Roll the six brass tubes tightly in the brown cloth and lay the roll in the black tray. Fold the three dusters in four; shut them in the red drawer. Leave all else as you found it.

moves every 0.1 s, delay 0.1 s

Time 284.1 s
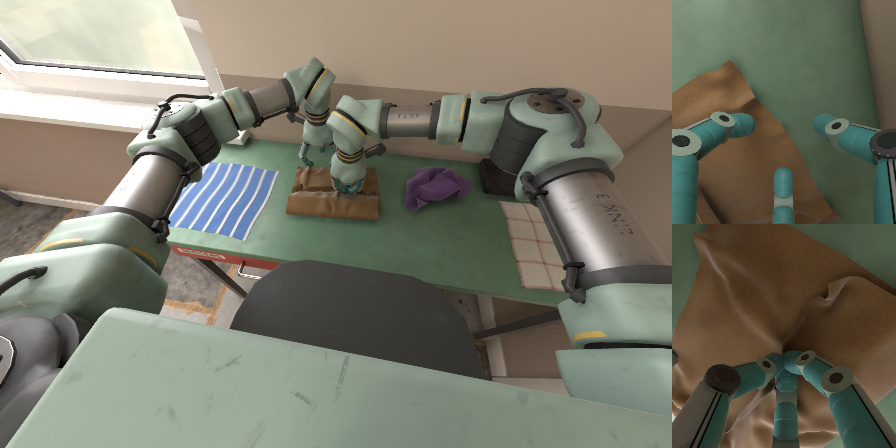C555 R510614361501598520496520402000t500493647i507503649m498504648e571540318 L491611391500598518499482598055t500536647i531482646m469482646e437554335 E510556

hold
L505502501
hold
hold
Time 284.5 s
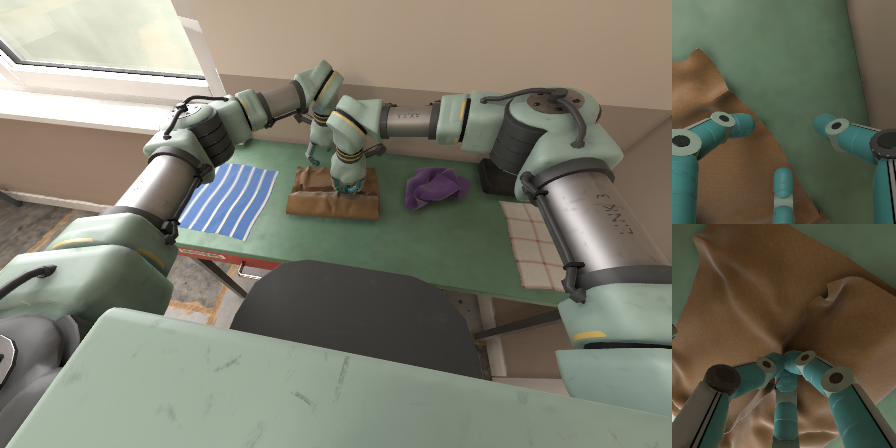C555 R510614361501598520496520402000t500493647i507503649m498504648e571540318 L495613394500598518499482598055t500536647i531482646m469482646e442555335 E510556

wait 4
R501499500
hold
hold
hold
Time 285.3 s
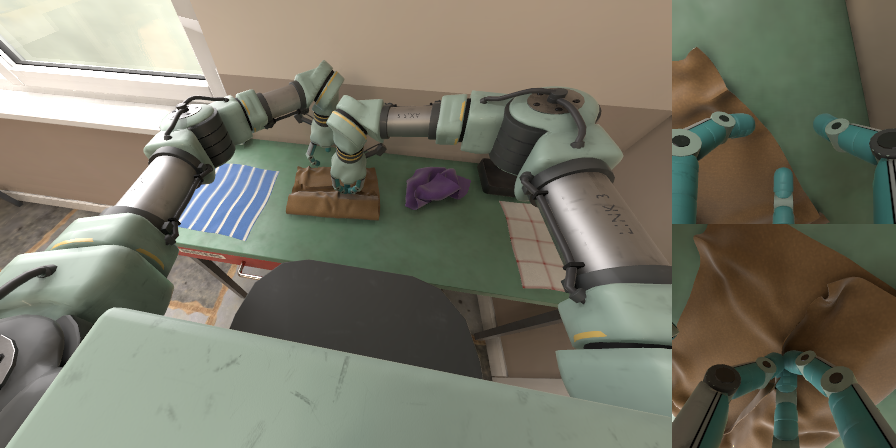C555 R510614362501598520496520402000t500493647i507503649m498504648e571540318 L495613394500598519499481598055t500536647i531482646m469482646e442555335 E510556

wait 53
L501500499
L502501499
L503504498
L503505498
L503507497
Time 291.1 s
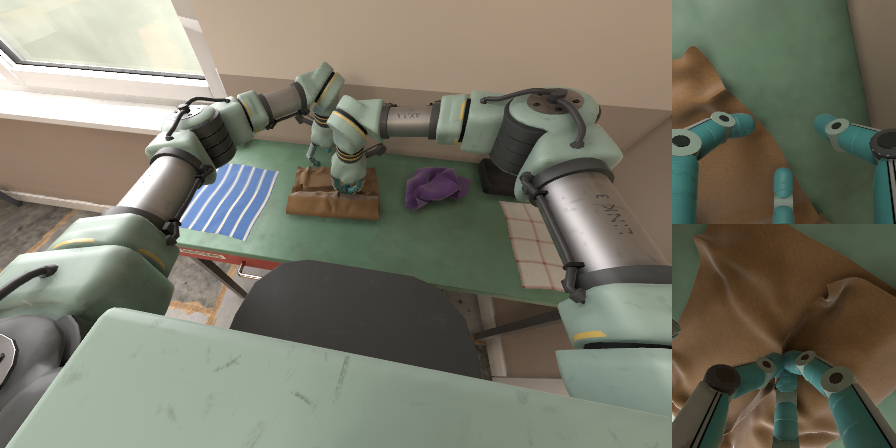C555 R510614362501598520496520402000t500493647i507503649m498504648e571540318 L495614394500598519499481598055t500536647i531482646m469482646e443555335 E510556

L503507498
L503506498
L502505498
hold
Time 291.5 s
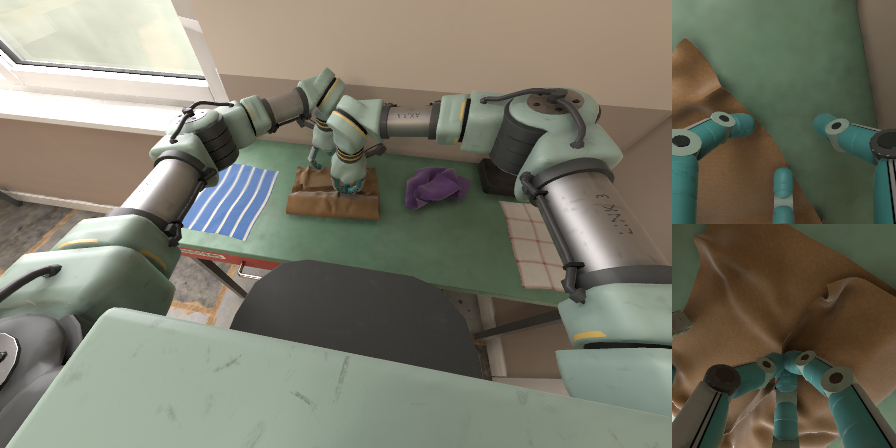C555 R510614362501598520496520402000t500493647i507503649m498504648e571540318 L496616393500598519499481598055t500536647i531482646m469482646e444557335 E510556

hold
Lm499500501
R500499499 L500500499
Li500499501
Lm498499501
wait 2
Li501498501
hold
Li501498500
Lt500494500i495502500m504502500
L500501498
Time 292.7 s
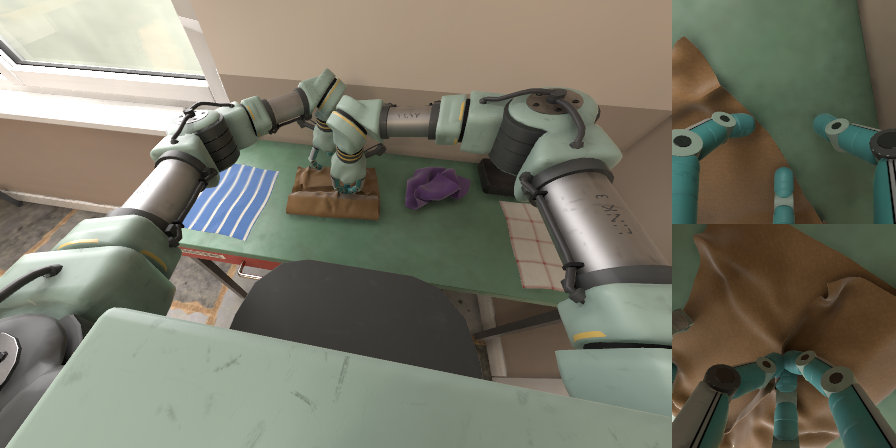C555 R510614362501598520496520402000t500493647i507503649m498504648e571540319 L496617394500598519499481598055t500536647i531482647m469482647e444557335 E510556

L500501497m504503500
L500501497t500494500i495503500m504502500
L500501496t500494500i496503500m504502500
Li496502500m504502500
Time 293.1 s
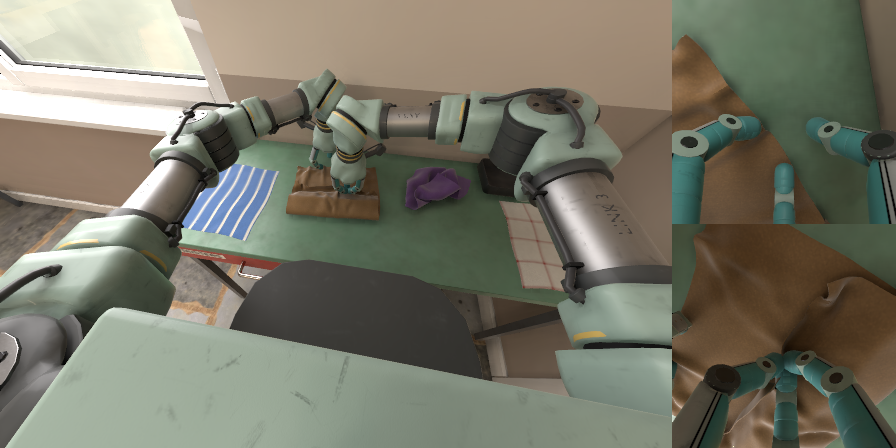C555 R510614362501598520496520402000t500493647i507503649m498504648e571540319 L496617393500598519499481598042t500528647i526486647m474485646e444557335 E510556

L500501496t500494500i495502500m504502500
Lt500495500m504502500
L500501496t500495500i496502500m504502500
Lt500494500i496501501m503502501
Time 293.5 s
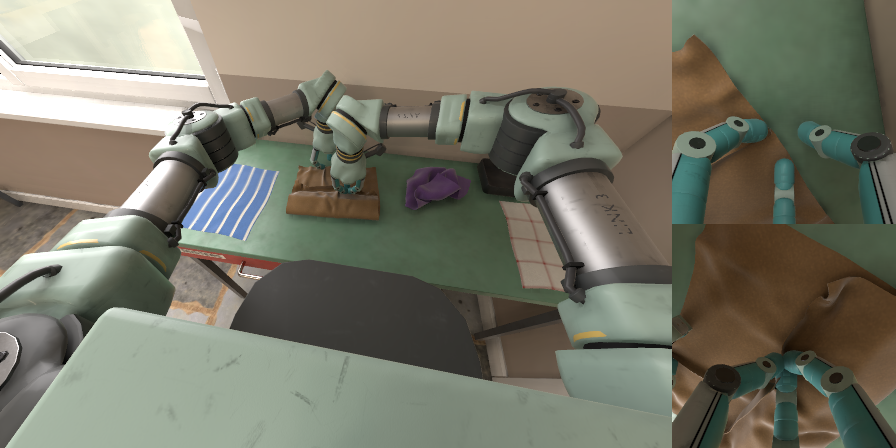C555 R510614362501598520496520402000t500493647i507503649m498504648e571540319 L496617392500598519500481598030t500521647i521489646m479488646e443558335 E510556

L500500496t500495500i496501501m503501501
Lt500495500i496501501m503501501
L500501496t500495500i495502500m504502500
Lt500495500i495502500m505502500
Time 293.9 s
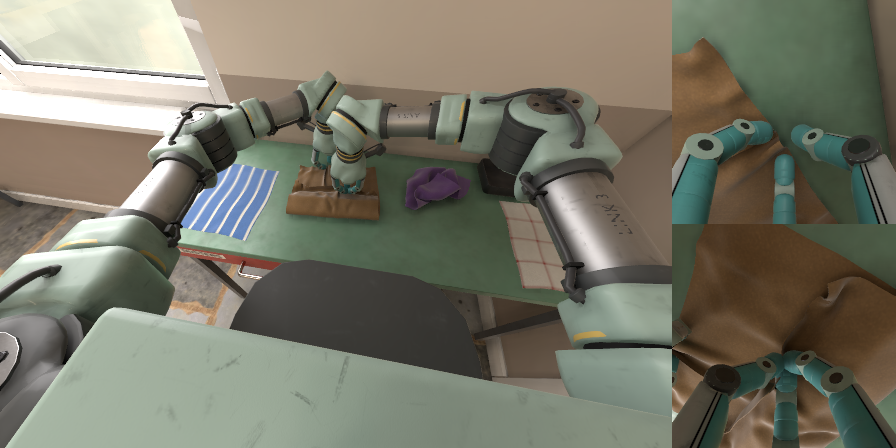C555 R510614362501598520496520402000t500493647i507503649m498504648e571540319 L496617392500598519499481598020t500515647i517491647m483491647e443558335 E510556

L500501496t500495500i495502500m505502500
Lt500494500i495502500m504502500
L499501497t500494500i495502500m504502500
L499501497t500494500i495502500m504502500
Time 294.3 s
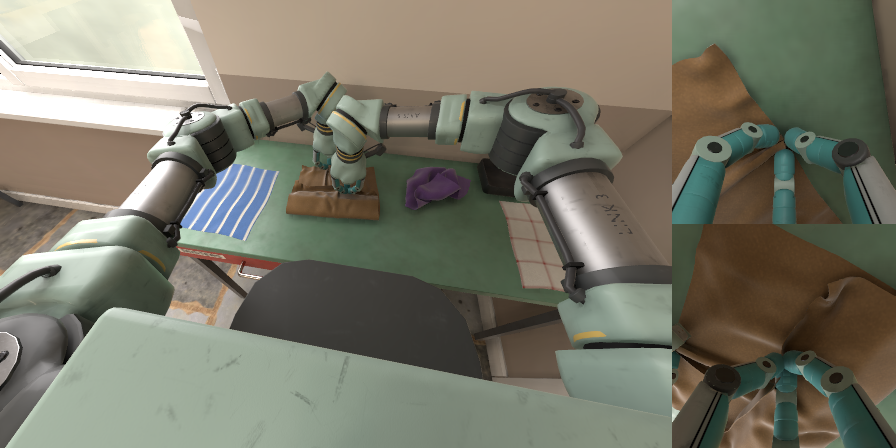C555 R510614362501598520496520402000t500493647i507503649m498504648e571540319 L497617391500598519500481598008t500509647i512494647m488493646e442558335 E510556

L499501496t500494499i495502500m504502500
Lt500494499i495502500m504502500
L500501497i495502500m504502500
Li494502500m505502500
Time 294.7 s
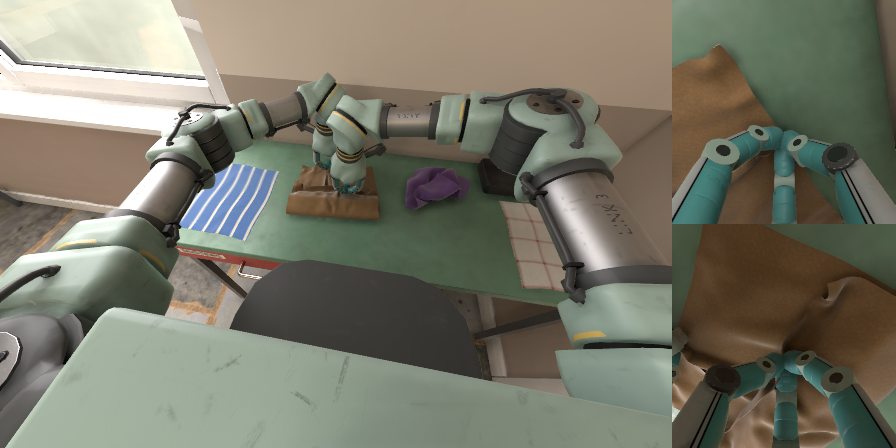C555 R510614362501598520496520402000t500493647i507503649m498504648e571540319 L496617390500598519500481598000t500504648i508497647m491495647e441558335 E510556

hold
L500502498i492503499m506503499
Lm507504498
Lm508504498
Lt500491496i489505494m509505495
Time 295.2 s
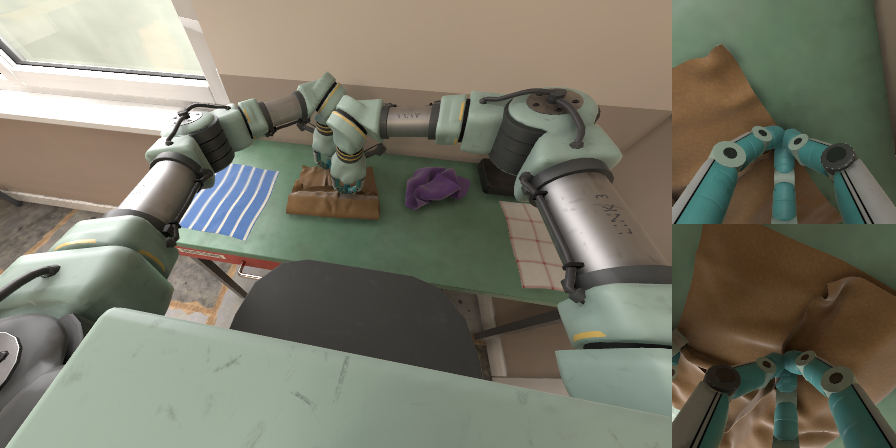C555 R510614362501598520496520402000t500493647i507503649m498504648e571540319 L496617390500598519499481598000t500506649i508498649m492496649e441558335 E510556

Lt500478487i474513481m524513482
Lt500468478i463519466m535519468
Lt500465473i459521459m537521462
Lt500466474i460521460
Lm536522463
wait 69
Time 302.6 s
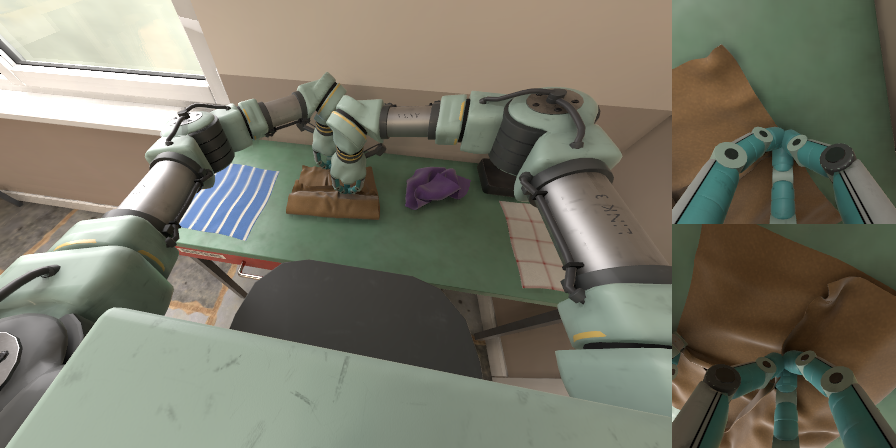C555 R510614362501598520496520402000t500493647i507503649m498504648e571540319 L496617390500598519499481598000t500504648i506498649m495496647e441558335 E510556

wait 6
R501496499 L501500498
R501493499 L501498497
R501489499501500500500 L501493496
R500485498 L500489496
R500483497 L500484496
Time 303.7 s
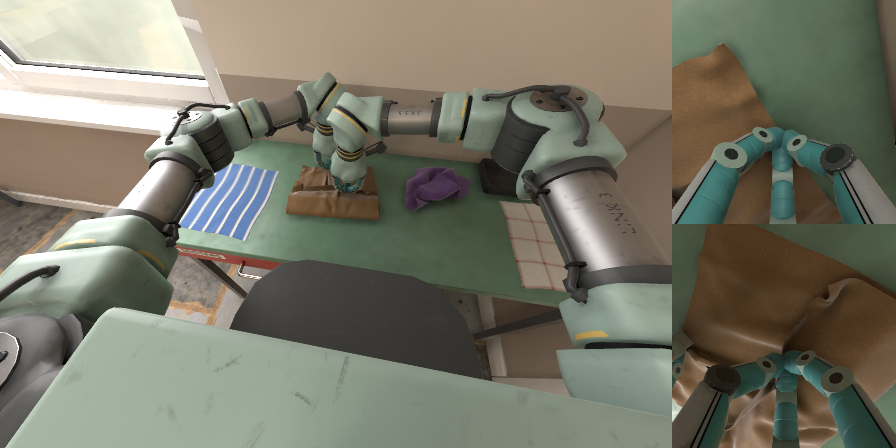C555 R510612362501598521496521402000t500493647i507503649m498504648e571539318 L496616390500598519500481598000t500504648i506497649m495496648e441557335 E510556

R500482497 L500483495
R500482497501500500500 L500483495
R500483496 L500484494
R500483495502500500500 L500484494
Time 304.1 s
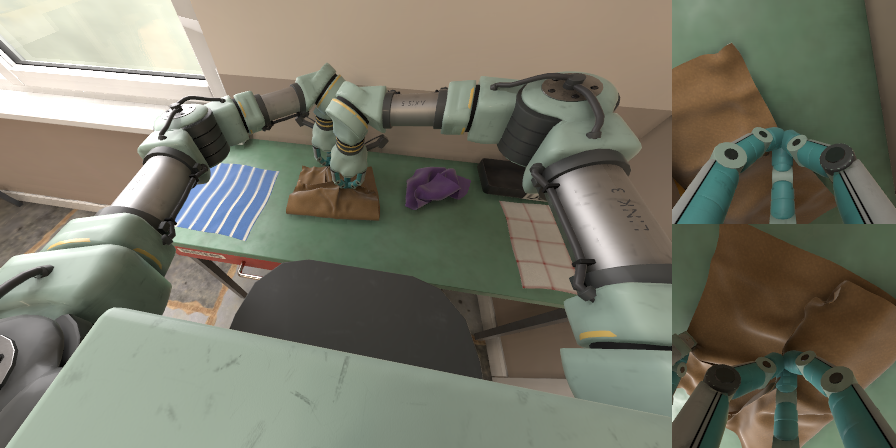C555 R510607361501598521496521402000t500493647i507503649m498504648e572536318 L496612388500598519499481598000t500504648i506497649m495496648e440555335 E510556

R500484494 L500484493
R500484492 L500484493
R500485491501500499500 L500484492
R500485490 L500484492
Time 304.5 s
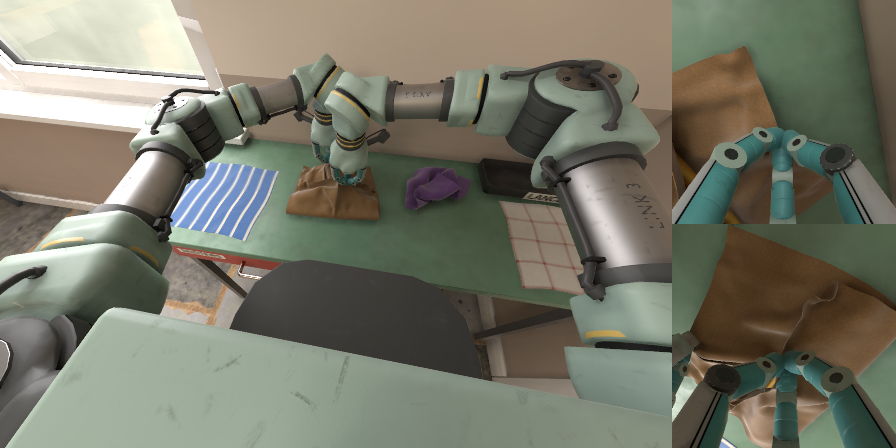C555 R510602359501597523496523403000t500493647i507503649m498504648e572532318 L496607387500598519499481598000t500504648i506497649m495496648e439552335 E510556

R499486489502500500500 L500485491
R499487488 L500486490
R498487487502500500500 L500486490
R498488487 L500486490
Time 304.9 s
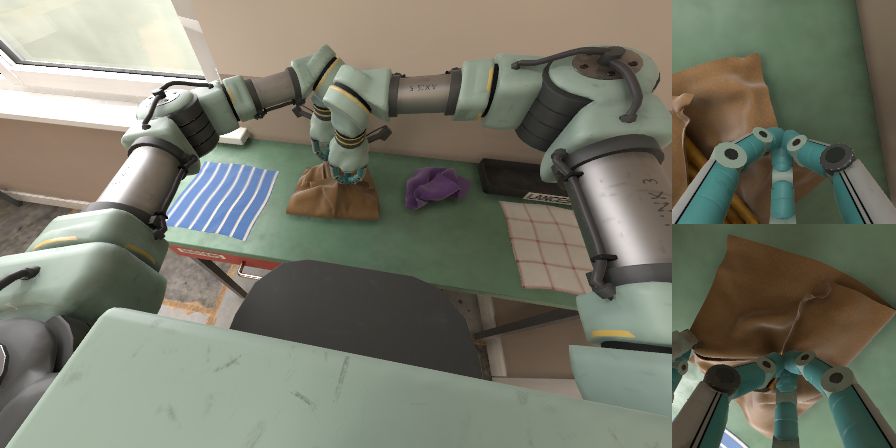C555 R509598356501597524496524403000t500493647i507503649m498504648e573529317 L496603384500598519499481598000t500504648i506497649m495496648e437549335 E510556

R498489486 L499486490
R498490486501500500500 L499486489
R499490485 L499486489
R498491484501500500500 L500487488
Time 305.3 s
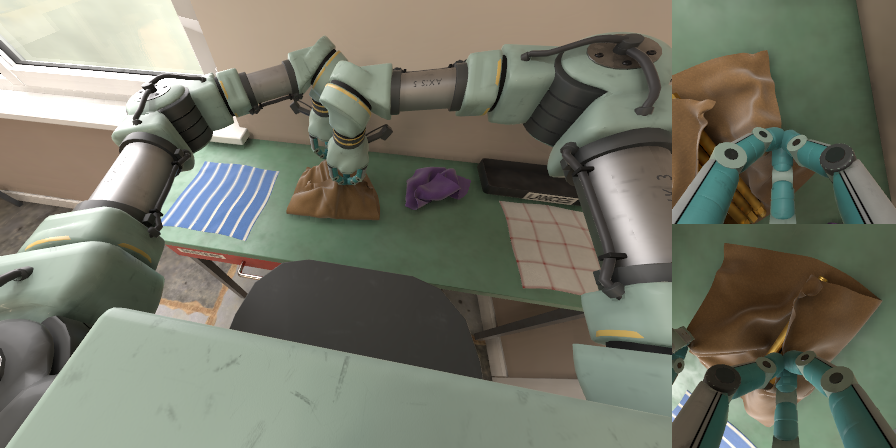C555 R509595352501597526496526403000t500493647i507503649m498504648e574526316 L496599381500598519499481598000t500504648i506497649m495496648e436547335 E510556

R498491484 L500487488
R498493483501500500500 L500488488
R498493483 L499488488
R498494483 L499488488
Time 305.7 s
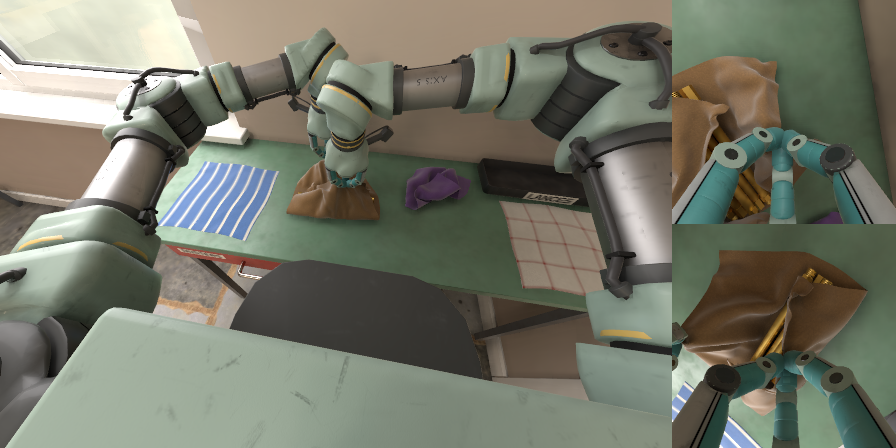C555 R508593348501596526496526404000t500493647i507503649m498504648e574524316 L496595378500598519499481598000t500504648i506497649m495496648e434544335 E510556

R498495483 L500488488e498499500
R498496483 L500487488
R498497483 L500487488
R498497483 L500487489
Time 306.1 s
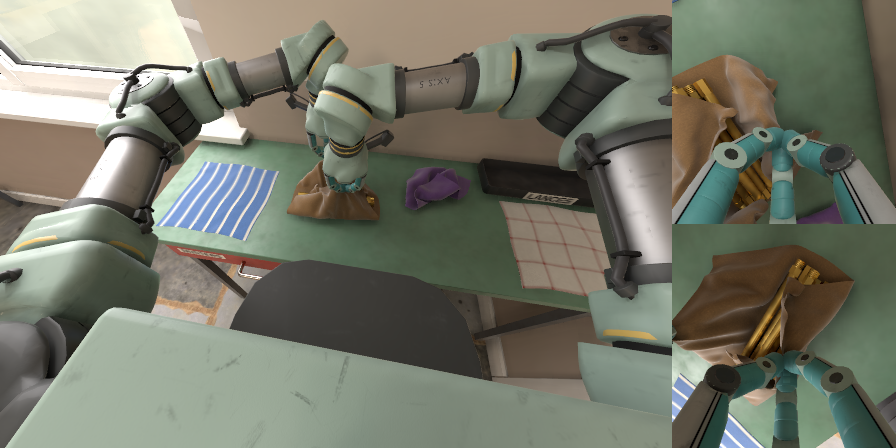C555 R507592343501596527496527404000t500493647i507503649m498504648e575523315 L496592375500598519499481598000t500504648i506497649m495496648e433543334 E510556

R498498483 L500486489
R498499485 L500486490
R498499488 L500485490
R499499492 L500485491
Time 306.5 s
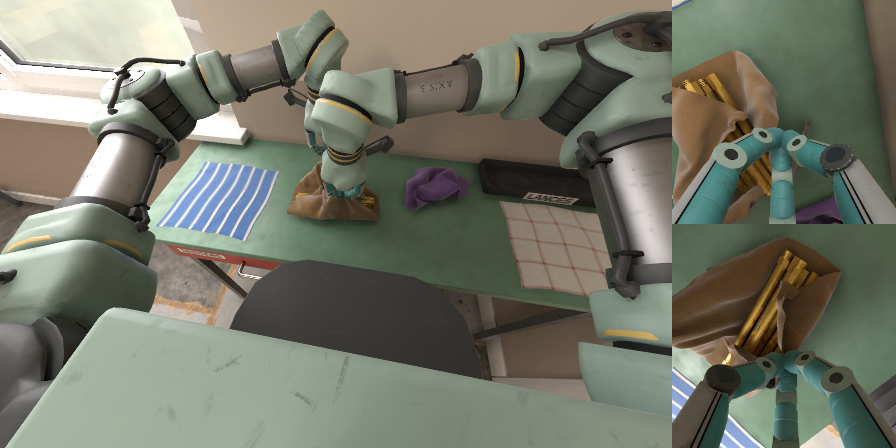C555 R507592338501596527496527404000t500493647i507503649m498504648e575522315 L496588372500598519500481598000t500504648i506497649m496495647e431541334 E510556

L500485491
L500487492
L500489494
hold
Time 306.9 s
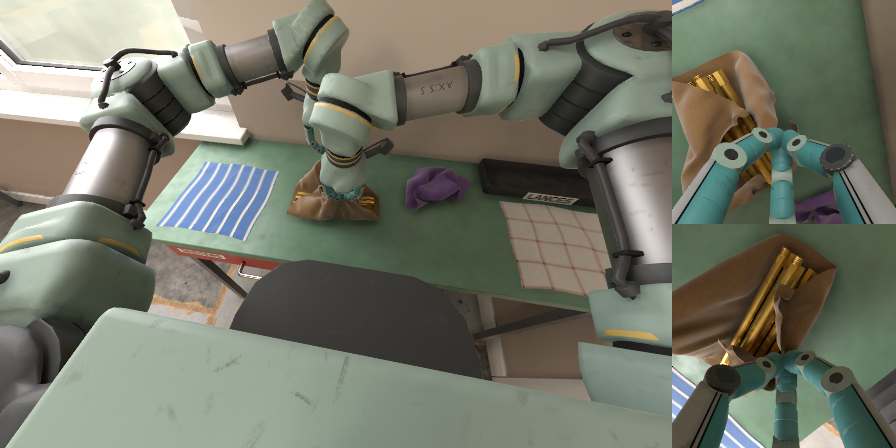C555 R506592337501596527496527404000t500493647i507503649m498504648e574522315 L495584369500598519499481598000t500504648i506497649m496495647e431538334 E510556

R501499499501500500500
hold
hold
hold
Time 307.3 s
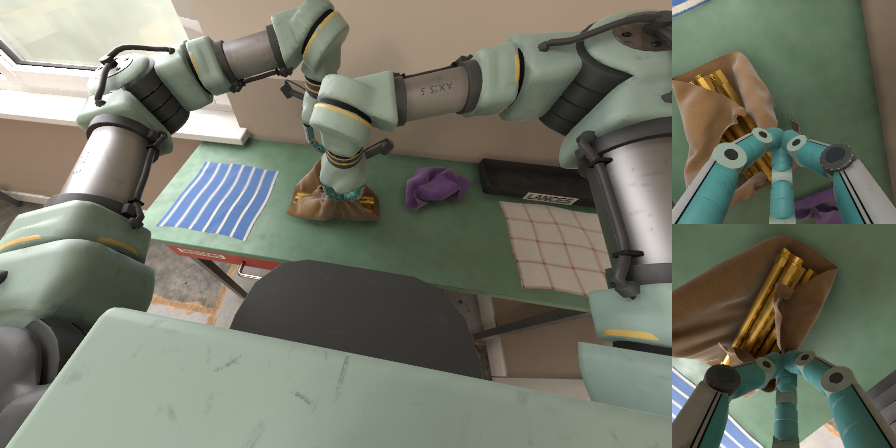C555 R506592337501596527496527404000t500493647i507503649m498504648e574522315 L495583369500598519499481598000t500504648i506497649m496495647e431537334 E510556

hold
hold
hold
hold
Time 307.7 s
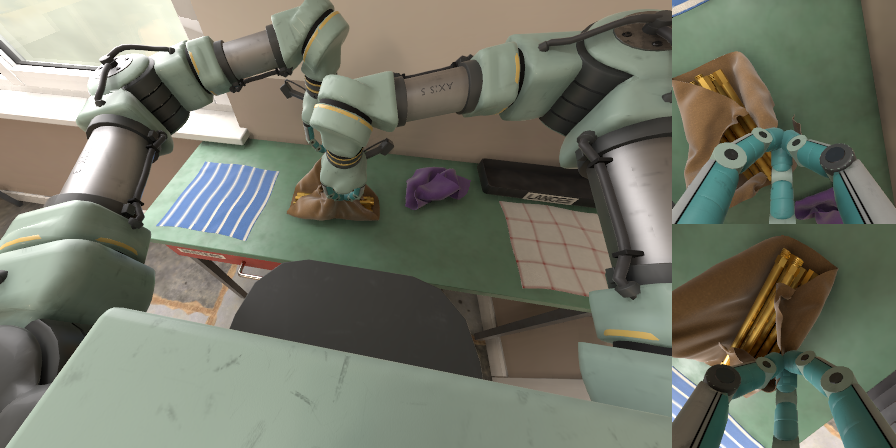C555 R507592337501596527496528404000t500493647i507503649m498504648e574522315 L495583369500598519499481598000t500504648i506497649m496495647e431537334 E510556

hold
hold
hold
L500498498
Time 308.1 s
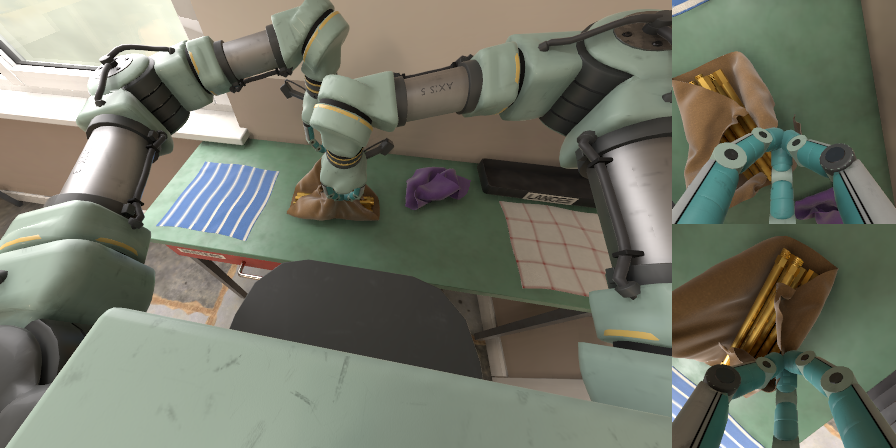C555 R507592337501596527496527404000t500493647i507503649m498504648e574522315 L495583369500598519499481598000t500504648i506497649m496495647e431537334 E510556

hold
hold
hold
hold
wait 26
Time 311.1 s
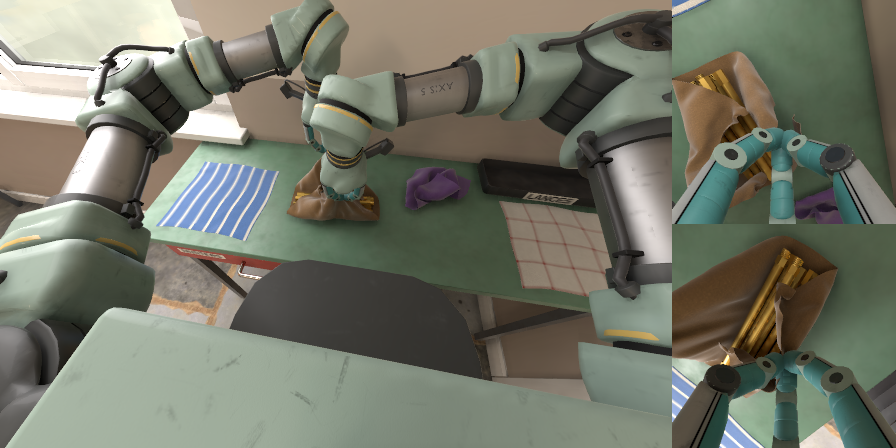C555 R507592337501596527496527404000t500493647i507503649m498504648e574522315 L495583369500598519499481598000t500504648i506497649m496495647e431537334 E510556

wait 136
R500499498 L501497498
R500500497 L501496497
R499500496 L501493495
R499501495 L501491494
R499501495 L500490493
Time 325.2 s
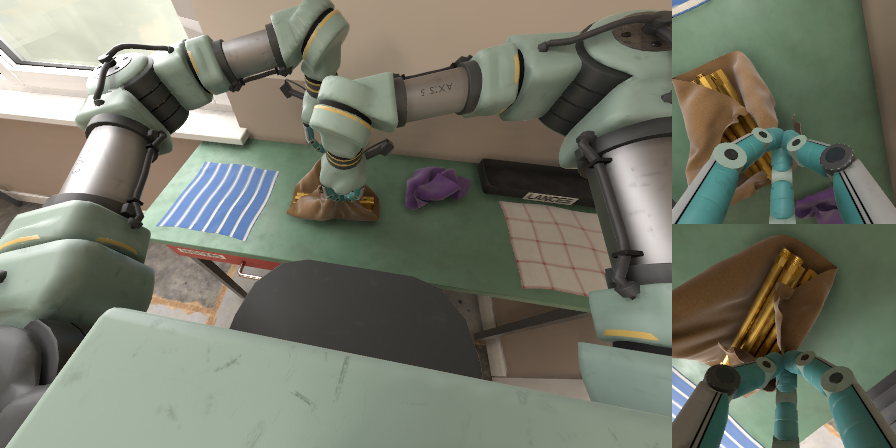C555 R506592336501596527496527404000t500493647i507503649m498504648e574522315 L495583368500598519499481598000t500504648i506497649m496495647e431537334 E510556

R499501494 L500490493
R500501494 L500490493
R500501494501500500500 L501490493t500501498i498500498m500502499
R500502495 L501490493
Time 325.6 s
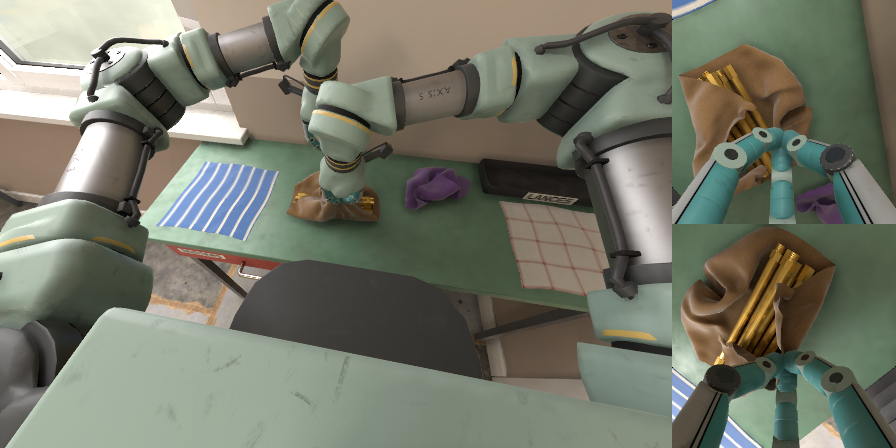C555 R506593335501596527496527404000t500493647i507503649m498504648e574522316 L495580367500598519499481598000t500504648i506497649m496495647e430535333 E510556

R499502495 L501490492t500501498m500501499
R499502495 L501490492t500491495i487506492m511507493
R499501494 L501490492t500495497i492503496m506503496
R499501494 L501490493m506503497
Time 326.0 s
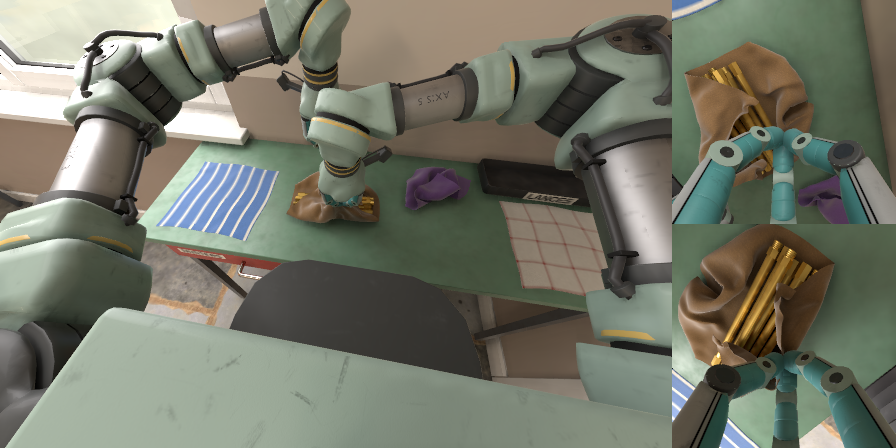C555 R506594334501596528497528404000t500493647i507503649m498504648e573523316 L495577365500598519500481598000t500507647i507497648m494496647e430533333 E510556

R499501494 L501489493
R499501494501500500500 L501489493i493502496
R500501494 L501490493
R500501495 L501492493
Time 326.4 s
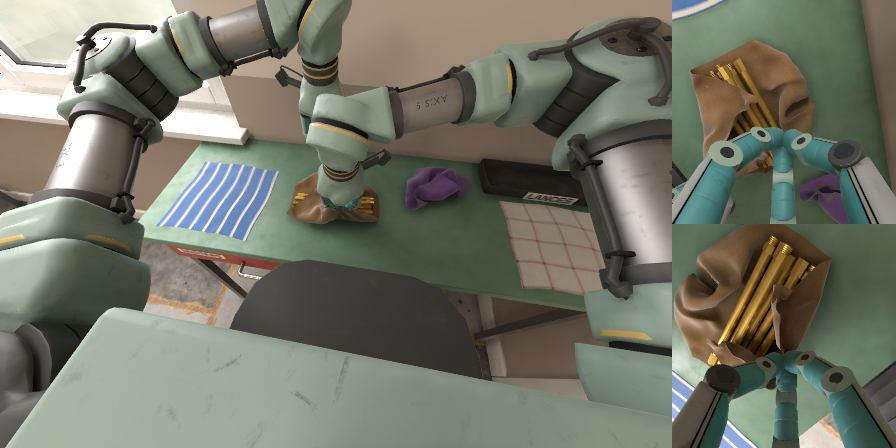C555 R505594332501596528497528404000t500493647i507503649m498504648e573523316 L496574363500598519499481598000t500507647i507497648m494496647e430531333 E510556

L501493495t500496498
R500500498 L500495496
hold
hold
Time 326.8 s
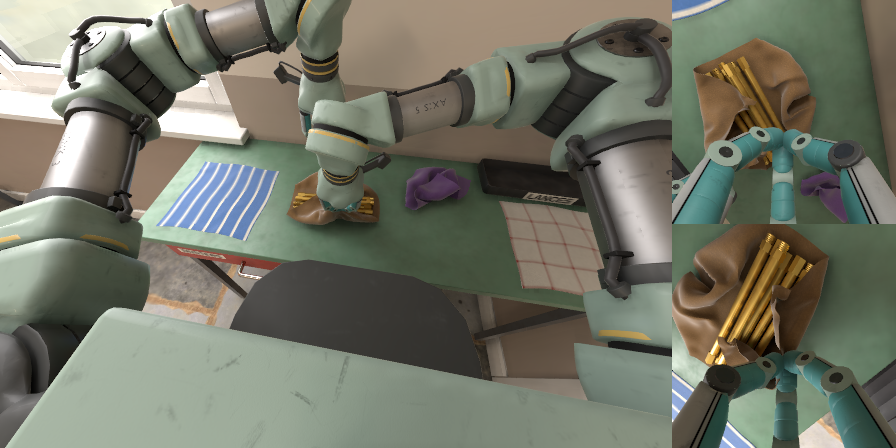C555 R505595331501596529497529404000t500493647i507503649m498504648e573524316 L496572361500598519499481598000t500507647i507496647m494495647e430530333 E510556

Li494502497
hold
hold
Lm505503497
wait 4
Lt500497498
hold
hold
Lm505502497
hold
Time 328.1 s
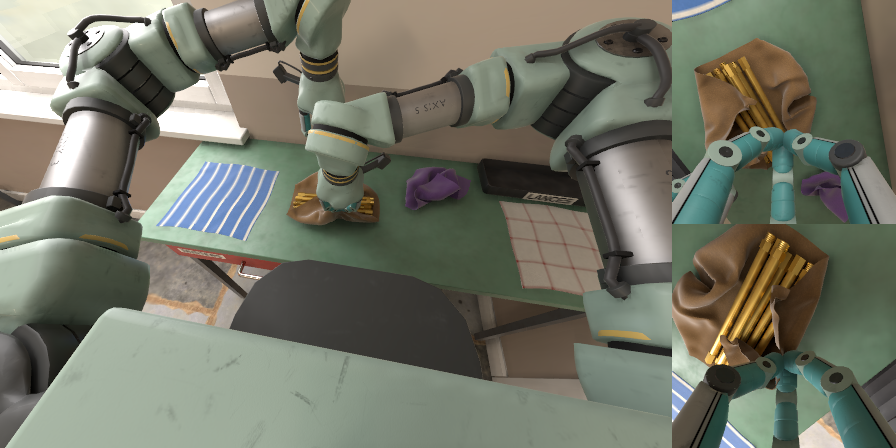C555 R505595331501596529497529404000t500493647i507503649m498504648e573524316 L496572361500598519499481598000t500507646i507496648m494495647e430530333 E510556

hold
hold
hold
hold
hold
hold
hold
hold
hold
hold
hold
hold
hold
hold
hold
hold
hold
Li494501497
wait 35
Lt500496498
hold
hold
hold
hold
hold
hold
hold
hold
hold
hold
hold
hold
Li493502497
hold
hold
hold
hold
hold
hold
hold
hold
hold
hold
hold
hold
hold
hold
hold
hold
hold
hold
Li494502497
hold
hold
hold
hold
hold
Lt500497498
hold
hold
L502504500498500499500
L503510502494501498500m506503498
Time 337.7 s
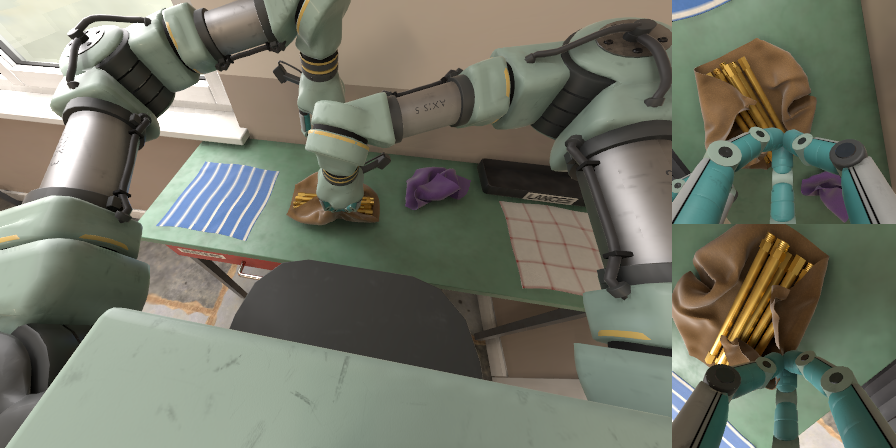C555 R505595331501596529497529404000t500493647i507503649m498504648e573524316 L496572361500598519499481598000t500507646i507496647m494495647e430530333 E510556

L504520505489503496500
L504527507485504494500
L504532508483505493500
L505534508481505492500m505503497
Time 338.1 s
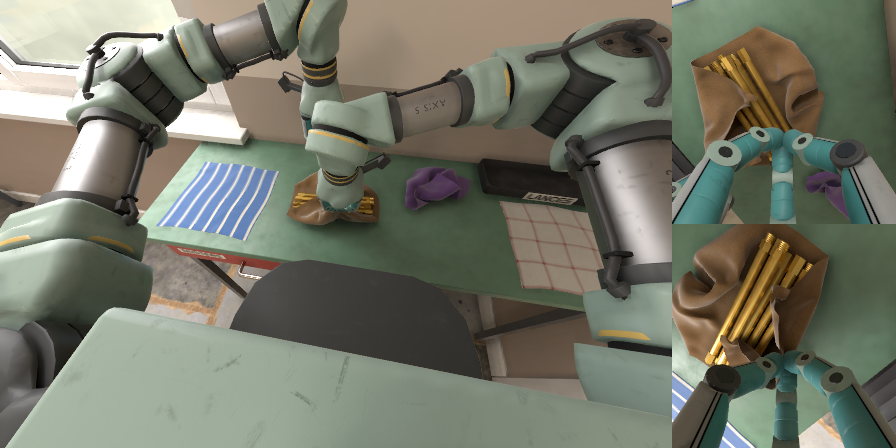C555 R505595331501596529497529404000t500493647i507503649m498504648e573524316 L497579363505600507502493600000t500507646i507496647m495495647e430534333 E510556

L505534509481505492500
L505535509481505492500
L505535509482505493500
L505535508482505493500
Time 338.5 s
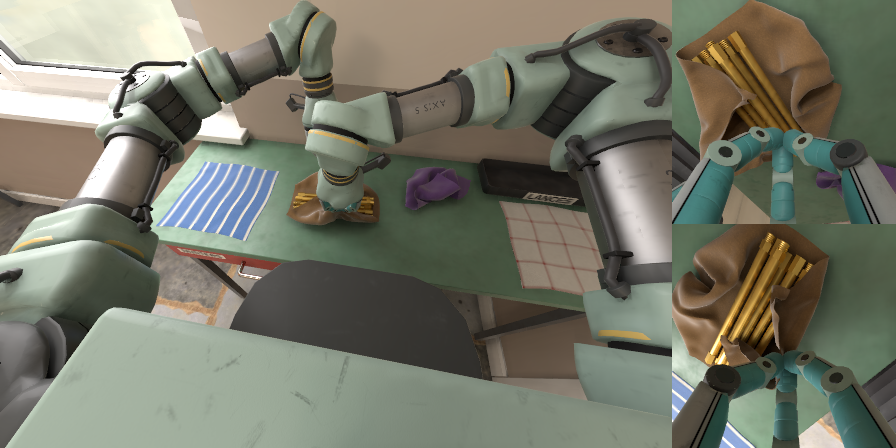C555 R505595331501596529496529404000t500493647i507503649m498504648e573524316 L498590365513598486508513599000t500507646i507496647m494495647e433543334 E510556

R501498499 L505535506484505494500
R501497501 L505536503486504494500
R501495502 L504537499490503496500
R501494504 L504537496
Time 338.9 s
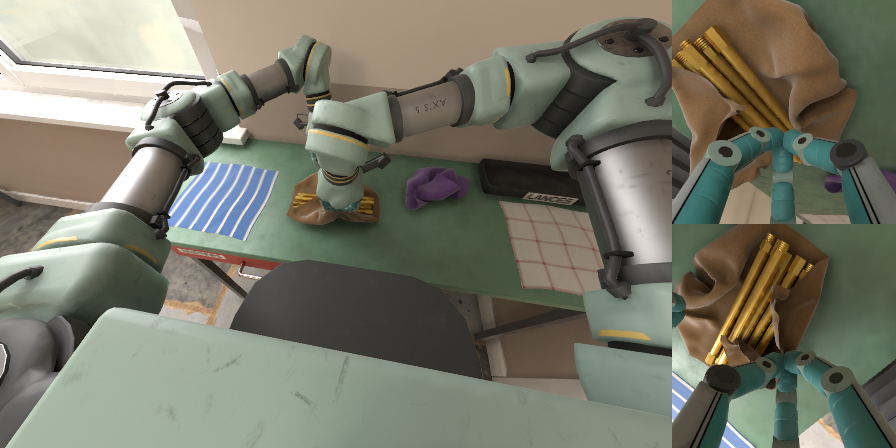C555 R505595331501596529497529404000t500493647i507503649m498504648e573523316 L500601367519593468514530594000t500507646i507496647m494495647e439550335 E510556

R501493505 L503533494497500499500
R502493506 L502526494
R502493506 L501517495t500487496i485507493m511506493
R502493505 L501511496t500476488i472515480m524514481
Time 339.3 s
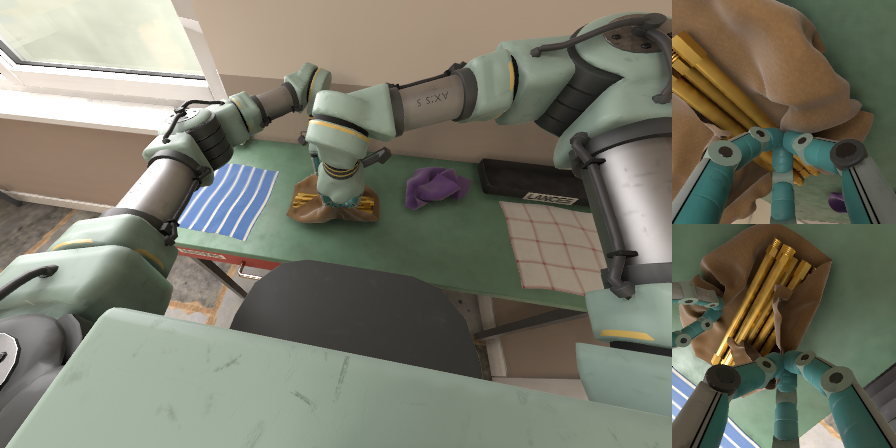C555 R505593333501596529496529404000t500493647i507503649m498504648e573522316 L501612365520591464515534593000t500507646i507496647m494496647e441556335 E510556

R501493505 L500509497t500467478i462521464m535521466
R501493505 L500509497t500468476i462522461m535522464
R501494505 L500508497e504510499
R501495504 L500506497t500469477i462523462
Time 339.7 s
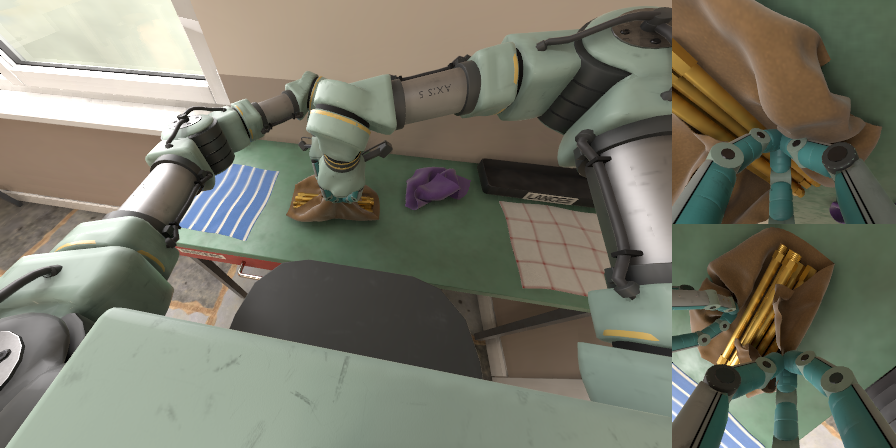C555 R506591335501596529496529404000t500493647i507503649m498504648e573521315 L501615365520591464515534593000t500503646i506495648m496494647e441559334 E510556

R501495503
R501494503
R502493504 L500500498t500469477i461524462m535524465
R502492505
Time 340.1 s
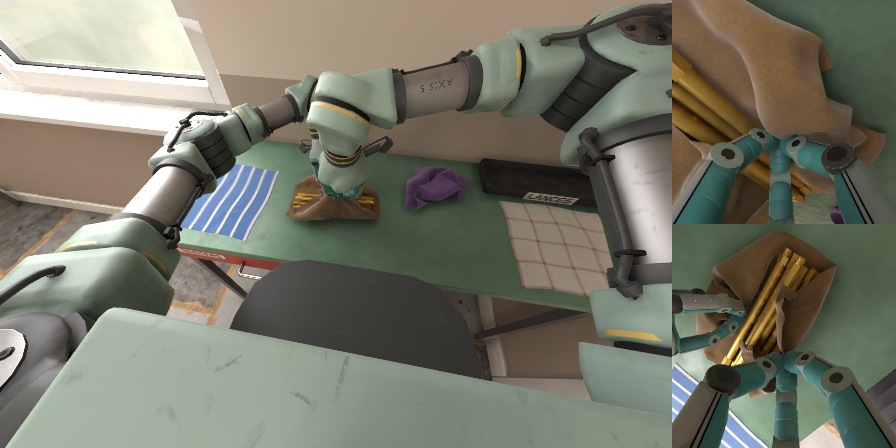C555 R506590337501596529497529404000t500493647i507503649m498504648e574521315 L501617365520591464515534593000t500503646i506495648m496494647e441561334 E510556

R502491506 Li461524461m535524464
R502490507
R502491507
R502492507
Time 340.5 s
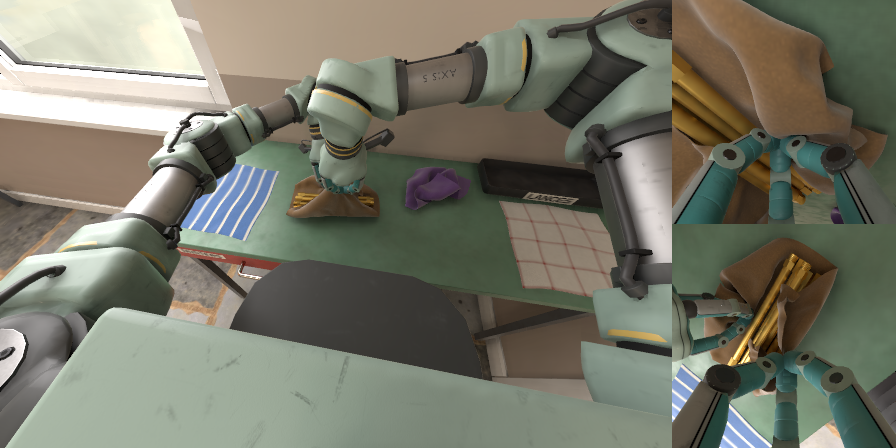C555 R506588339501596529496529404000t500493647i507503649m498504648e574519315 L501617365520591464515534593000t500503647i506495648m496494647e441561334 E510556

R502493508
R502493509
R502494509
R502495509
